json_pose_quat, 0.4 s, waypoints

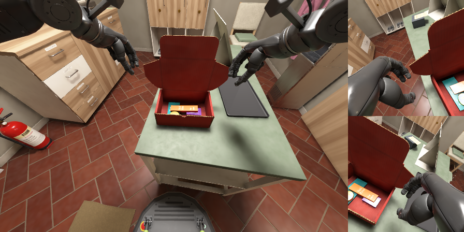R 497 -194 229, 0 25 -97, 100 -1 0, 31, tips 15 24 124, 24 70 125, 6 70 125, -10 40 66, -21 39 60. L 557 153 229, 0 -27 -96, -100 0 0, 31, tips 15 -23 125, 24 -70 125, 6 -70 126, -10 -41 66, -21 -39 59. Base. Head 0 41. Camera 167 4 443, 62 0 -78, 1 -100 0
{"right": {"position": [0.497, -0.194, 0.229], "rotation": [0.090, -0.703, -0.700, -0.092], "gripper": 0.031, "thumb": [0.015, 0.024, 0.124], "index": [0.024, 0.070, 0.125], "middle": [0.006, 0.070, 0.125], "ring": [-0.010, 0.040, 0.066], "little": [-0.021, 0.039, 0.060]}, "left": {"position": [0.557, 0.153, 0.229], "rotation": [0.094, 0.700, -0.701, 0.096], "gripper": 0.031, "thumb": [0.015, -0.023, 0.125], "index": [0.024, -0.070, 0.125], "middle": [0.006, -0.070, 0.126], "ring": [-0.010, -0.041, 0.066], "little": [-0.021, -0.039, 0.059]}, "base": [0.000, 0.000, 0.000], "head": [0.005, 0.716]}

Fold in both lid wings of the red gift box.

{"right": {"position": [0.497, -0.196, 0.229], "rotation": [0.091, -0.703, -0.699, -0.092], "middle": [0.007, 0.070, 0.125], "ring": [-0.010, 0.040, 0.067], "little": [-0.021, 0.040, 0.059]}, "left": {"position": [0.557, 0.151, 0.229], "rotation": [0.092, 0.701, -0.701, 0.093], "gripper": 0.032, "little": [-0.021, -0.039, 0.060]}, "base": [0.005, 0.027, -0.067], "head": [0.003, 0.717]}
